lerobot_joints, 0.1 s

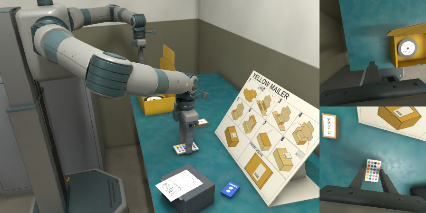R joints 83 69 -106 108 80 -70 38, 513 -449 20, 0 0 -100, 4 -100 0, 51. L joints 87 51 -92 128 86 -88 77, 477 230 143, 0 0 -100, 1 -100 0, 0. Torso joints 717. Base. Camera 232 -1268 612, 20 88 -44, 97 -24 -5
{"right_j1.pos": 83.0, "right_j2.pos": 69.1, "right_j3.pos": -105.6, "right_j4.pos": 107.8, "right_j5.pos": 80.1, "right_j6.pos": -69.6, "right_j7.pos": 38.4, "right_grip.pos": 40, "left_j1.pos": 87.4, "left_j2.pos": 51.0, "left_j3.pos": -91.9, "left_j4.pos": 127.7, "left_j5.pos": 86.3, "left_j6.pos": -87.6, "left_j7.pos": 77.1, "left_grip.pos": 0, "t1.pos": 717.5, "forward.pos": 0.0, "left.pos": 0.0, "turn_left.pos": 0.0}

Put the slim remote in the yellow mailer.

{"right_j1.pos": 87.6, "right_j2.pos": 70.5, "right_j3.pos": -104.8, "right_j4.pos": 110.0, "right_j5.pos": 83.0, "right_j6.pos": -74.1, "right_j7.pos": 38.1, "right_grip.pos": 32, "left_j1.pos": 87.3, "left_j2.pos": 51.0, "left_j3.pos": -91.9, "left_j4.pos": 127.7, "left_j5.pos": 86.2, "left_j6.pos": -87.6, "left_j7.pos": 77.1, "left_grip.pos": 0, "t1.pos": 718.4, "forward.pos": 0.0, "left.pos": 0.0, "turn_left.pos": 0.0}
